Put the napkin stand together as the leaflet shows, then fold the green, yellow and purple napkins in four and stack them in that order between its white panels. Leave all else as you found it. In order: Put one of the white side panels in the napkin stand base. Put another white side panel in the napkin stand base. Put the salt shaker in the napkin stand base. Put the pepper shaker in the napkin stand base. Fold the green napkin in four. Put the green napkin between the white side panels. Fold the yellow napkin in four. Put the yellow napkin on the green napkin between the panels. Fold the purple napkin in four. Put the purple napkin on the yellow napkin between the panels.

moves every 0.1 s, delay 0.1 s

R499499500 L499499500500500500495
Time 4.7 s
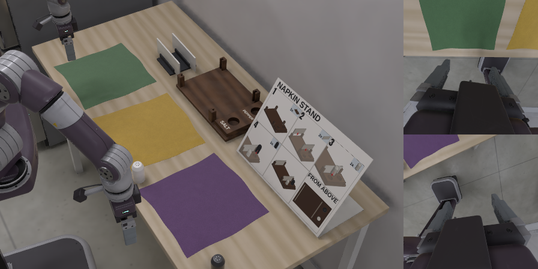C546 R453775444501600499538499407094e403677467 L379798648500600501538500408094e359685611

R499501504500498500500 L499502496
R499503511500495500493 L499506489500500500486
R499506523500491500500 L499512479
R499509535500486500495 L499518469500500500487
R499512543500483500500 L499522462
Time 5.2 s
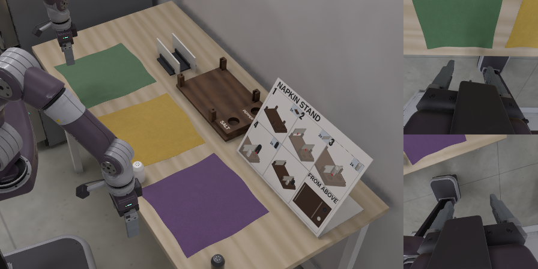C546 R453778454500600499550499413082e403677471 L379803639500600501538501408062e361685610

R499513548501481500495 L499524460500500500494
R499513549501481500500 L500519467
R499513549501481500494 L500513476
R499514550501480500500 L499507487
R499514550501480500495 L498503494
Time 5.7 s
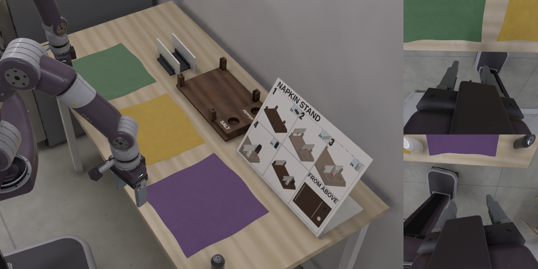C546 R454786480500600499577499436071e406678481 L379812624500600501538501408056e366689607

R499514550501480500500
R499513549502480500494
R499513550502480500500
R499514550502481499495
R500514549501481499500
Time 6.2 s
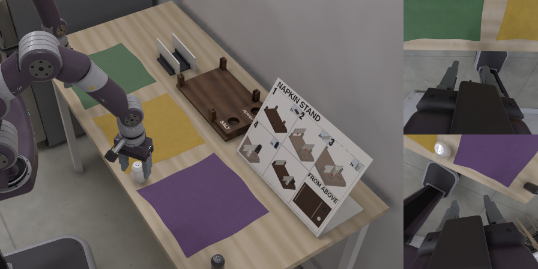C546 R454793505500600499594500465055e410682491 L379813624500600501538501408056e366689607

R500514549501480500495
R499514549502480500500
R499513549502481500494
R500513550501480500500
R500514550501480500495
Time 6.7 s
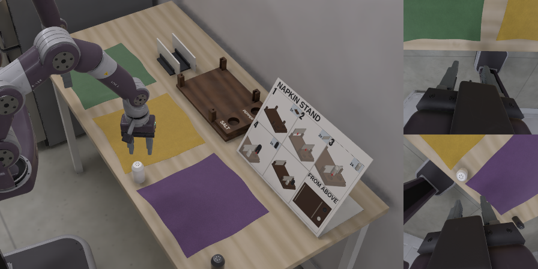C546 R455801534500600499600500504044e416692510 L379813624500600501538501408056e366689607

R500514548501481500500
R500513546502482500500
R500510537502485500500
R499507526501489500500
R500503514501494499500
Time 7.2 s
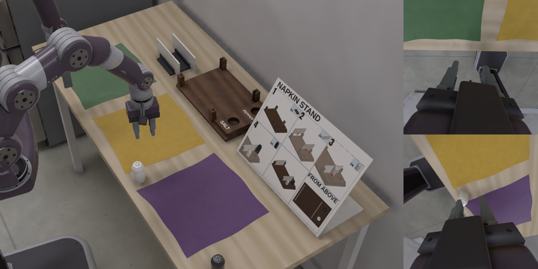C546 R455807556499600499594501533039e418702523 L379813624500600501538501408056e366689607

R500501505
hold
hold
hold
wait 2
R499498498 L499498498
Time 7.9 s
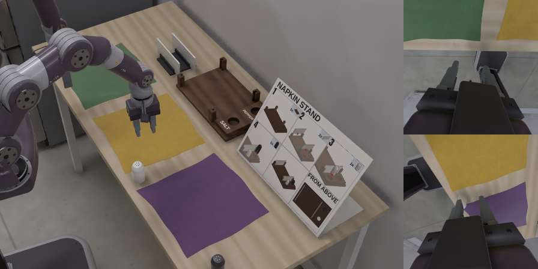C546 R455808557500600500594500535039e418702524 L379813624500600500538500408056e366689607

hold
hold
L500499499
hold
hold
B504504501
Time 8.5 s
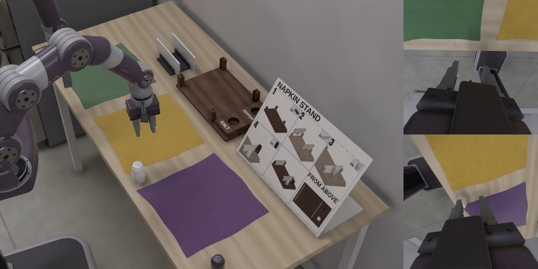C546 R455808557500600500594500535039e418702523 L379812624500600500538501408056e366688607

B509511503
B515519506
B521526508
B527532510
B532538512
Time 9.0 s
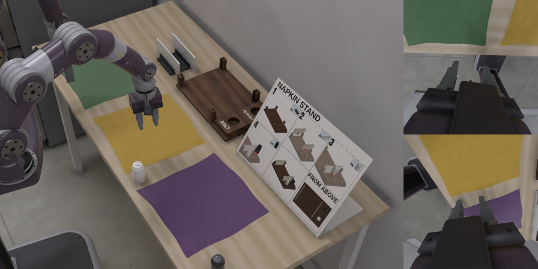C546 R457808570500600500593500537039e422702539 L380812636500600501540501408056e368689621

B536543514
B539548515
B541550515
B543552516
B544554517
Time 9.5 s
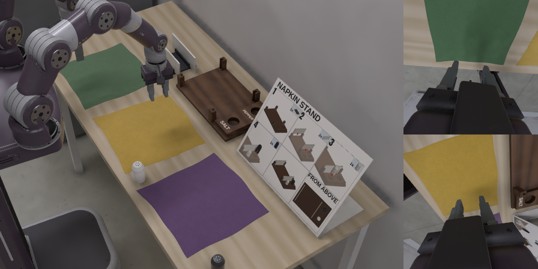C546 R463808603500600500591500541039e429702567 L383812665500600501544501410056e371689647

B544554517
B543552516
B542550516
B538546515
R500499497 B535542513
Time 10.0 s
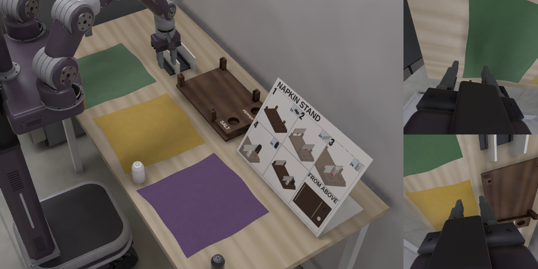C546 R469808650500600500588500547039e437702615 L384812707500600500550500414056e374688691

B531537511
B526531510
B520525508
B514517505
B508510503
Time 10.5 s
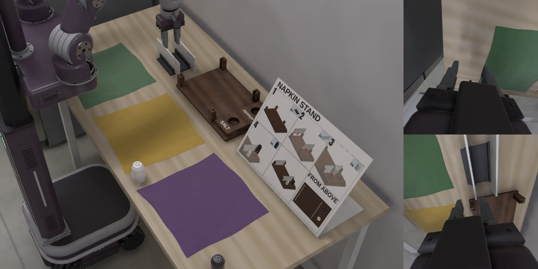C546 R470808675500600500586500550039e439702635 L384813728500600500553500415056e374688708

hold
hold
hold
hold
hold
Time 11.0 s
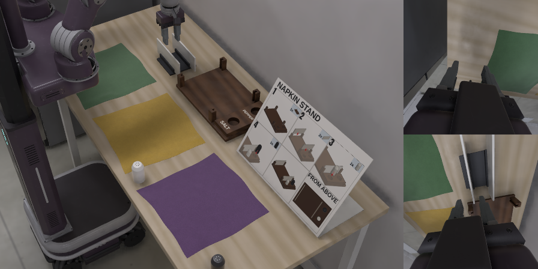C546 R470807678500600500586500551039e440702639 L383812731500600501554501416056e374688712

R500507500500500500496
R500515499500500500491
R500527499
R501537500
R501540501
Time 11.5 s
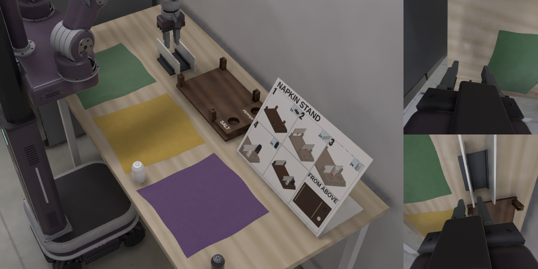C546 R470814679500600499586500551030e441707641 L383812731500600501554501416056e374688712

R500537500
R500533499
R500527499501500500497
R499520498
R499512499
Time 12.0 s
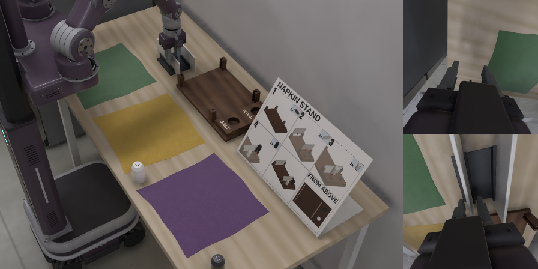C546 R471834679500600499586501551027e445722646 L384812731500600500554501416056e374688712

R500506499
R500501499
hold
R499499499500500500473
R500499499
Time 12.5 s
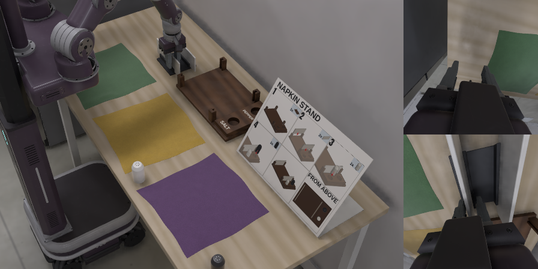C546 R471837679500600500586500551027e445724646 L384812731500600500554501416056e374688712

hold
hold
hold
hold
R500494499
R500488499
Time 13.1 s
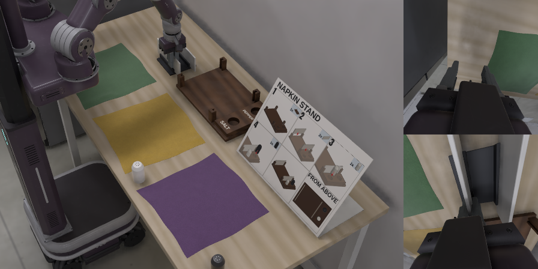C546 R471837679500600500586500551009e445725646 L384812731500600500554500416056e374688712

R499477499
R499466498
R501458497500501500500
R504457494500503500500
R510466485500508500500
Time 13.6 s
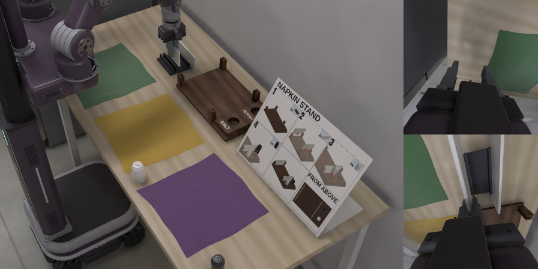C546 R471821679500600500587499550009e443713643 L383812731500600500554500416056e374688712

R517478474499513501500
R524490465499518500500
R528497459500522500500
R529500456500523500500
R529499456499523499500
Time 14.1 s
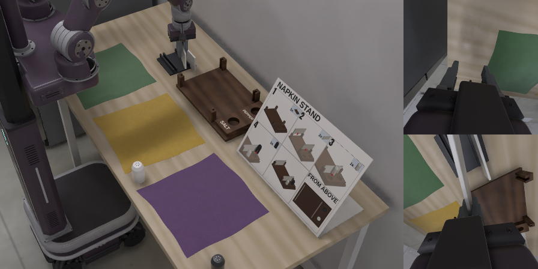C546 R484814660500600501598500517009e449704630 L384812731500600500554500416056e374689712

R529500455499523499500
R529500456499523500500
R529500456500523500500
R530500456500524499500
R530500456499523499500
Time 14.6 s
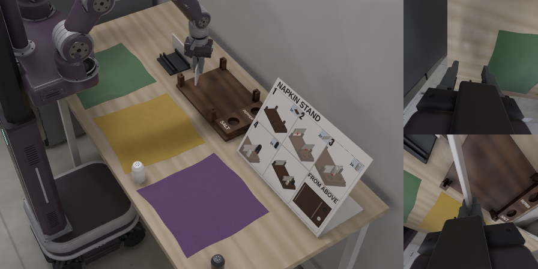C546 R500814637500600501597500474009e458704616 L384812731500600500554500416056e374688712

R530500456499523499500
R530500456499523499500
R529501456499523500500
R530500457500523499500
R530500457500523499500
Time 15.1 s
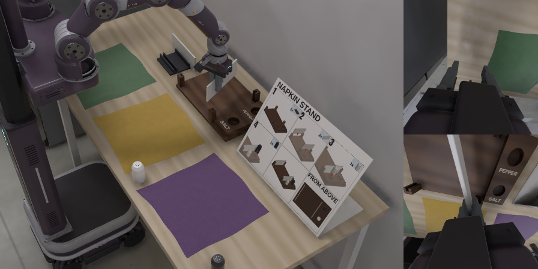C546 R515815613500600500577500437009e467709603 L384812731500600501554501416056e374688712

R528500458499522499500
R525502462499520499500
R519502472499515499500
R511502483500510499500
R504501492
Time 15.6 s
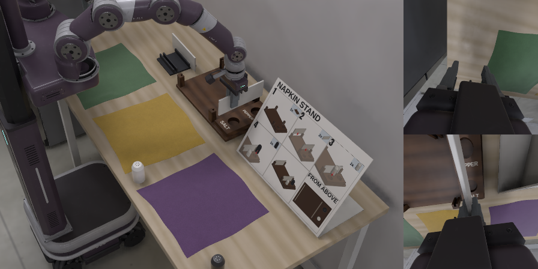C546 R527816597500600500555500416009e472715594 L384812731500600501554501416056e374688712

hold
hold
hold
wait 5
R499499501
hold
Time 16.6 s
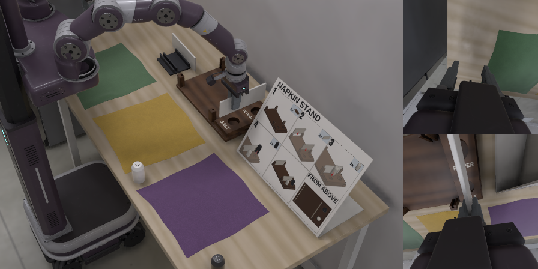C546 R527816596500600500553500415009e472716593 L384812731500600501554501416056e374688712

R499498501
hold
hold
R497500506
R494502515500500499500
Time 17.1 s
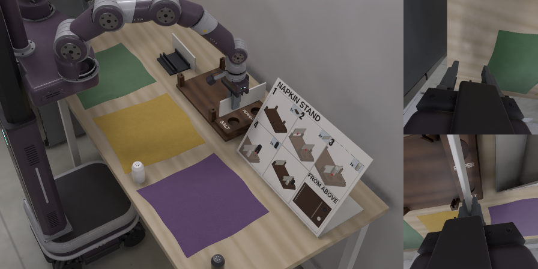C546 R527816596500600500553500415009e472716594 L384812731500600501554501416056e374688712

R491503526501500497500
R488504534502500496500
R489506531502500497500
R492507522501500498500
R496506512
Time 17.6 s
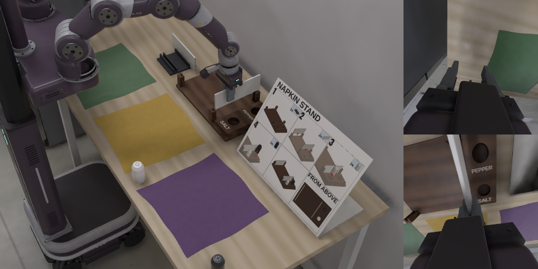C546 R523819611505600501553498415009e470714602 L384812731500600501554501416056e374688712

R498504504
hold
hold
R499499499
hold
hold
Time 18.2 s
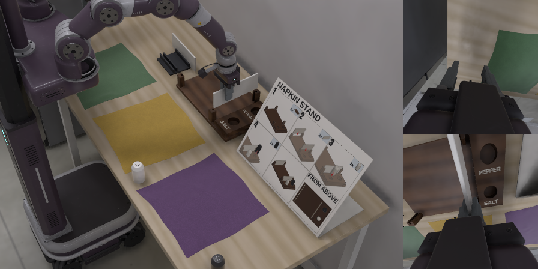C546 R522821613506600502553498415009e470715602 L384812731500600501554501416056e374688712

hold
R499502499501499500500
R498504498
R498505498501500499500
R498505499
R498503499500500500500
R497501498
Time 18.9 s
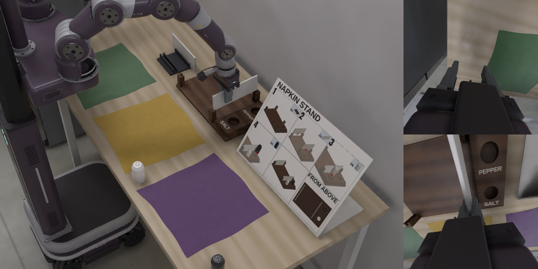C546 R522824612506600503553499416009e471717602 L384812731500600501554501416056e374688712

R498500498499500501500
R499500499499500502500
R499501500
R499501500499499501500 L499499499
R499500500499500501500
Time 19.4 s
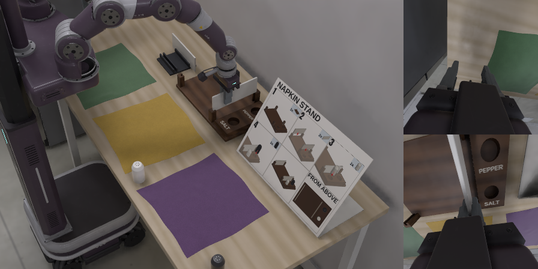C546 R521824612503600502554500416009e471718602 L384812731500600501554501416056e374688712

R500500500499500502500
hold
hold
hold
R499503499
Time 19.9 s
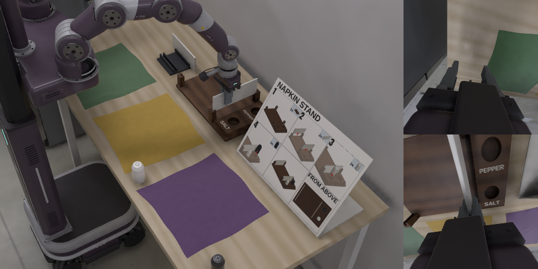C546 R522825612501600500554500416009e472719603 L384812731500600501554501416056e374688712

R499508499499500500500
R499514499
R499519499499500500500
R499517499
R499513499
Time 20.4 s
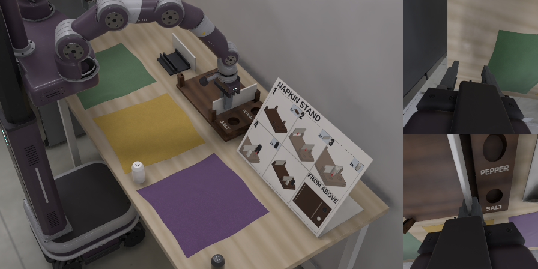C546 R522832612501600499554499416009e473724603 L384812731500600501554501416056e374688712

R499508499500500500500
R499504499
hold
hold
R499500499499500501500
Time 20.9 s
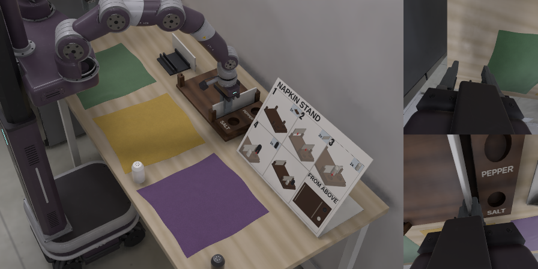C546 R522835612501600499553499415009e474728603 L384812731500600501554501416056e374688712

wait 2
R499499499499500501519
R499498499
hold
R499495500500500500500
R499486500
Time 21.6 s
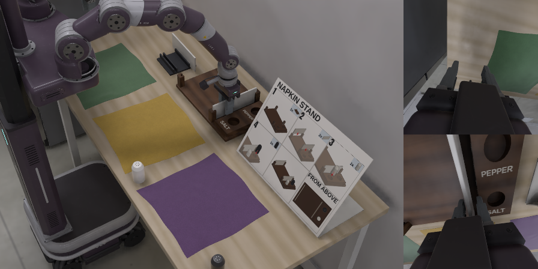C546 R522835612500600498553499415028e474727603 L384812731500600501554501416056e374688712

R498475500
R497465504500498500500
R495462510500494500500
R489469521500487501500
R483479532500480501503
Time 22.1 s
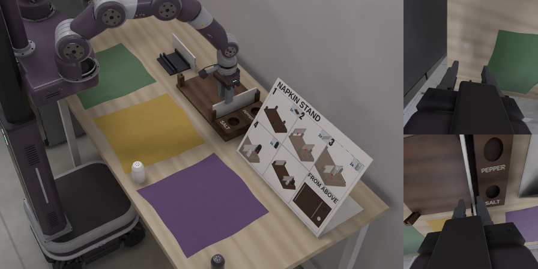C546 R520820615501600499559498419028e469714606 L384812731500600501554501416056e374688712

R480486540500475501500
R478490544500473501500
R477493546500472500500
R477493546501472500500
R476493546501472501500
